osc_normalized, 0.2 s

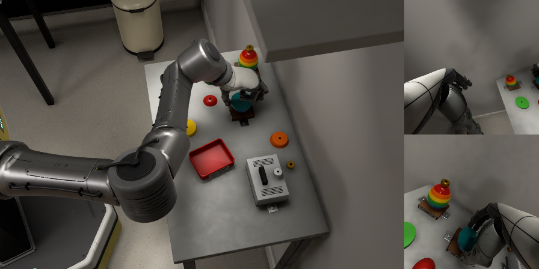R 723 -264 56, 2 -1 -100, 95 -31 2, 56, tips 13 14 133, 26 85 135, 7 87 136, -11 45 63. L 675 4 312, 0 0 -100, -100 0 0, 104, tips 9 10 133, 25 -112 135, 7 -113 135, -11 -113 131. Base. Camera 338 -782 969, 23 45 -87, 88 -47 -1

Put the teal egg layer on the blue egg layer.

[0.000, 0.000, 0.000, 0.000, 0.000, 0.000, -0.23, -0.003, -0.010, 0.000, 0.000, 0.017, 0.000, 0.000, 0.011, 0.000, 0.000, -0.003, 0.007, 0.000, 0.000, 0.000, 0.000, 0.000, 0.000, -1.00, 0.000, 0.000, 0.000, 0.000, 0.000, 0.000, 0.000, 0.000, 0.000, 0.000, 0.000, 0.000, 0.000, 0.000, 0.000]
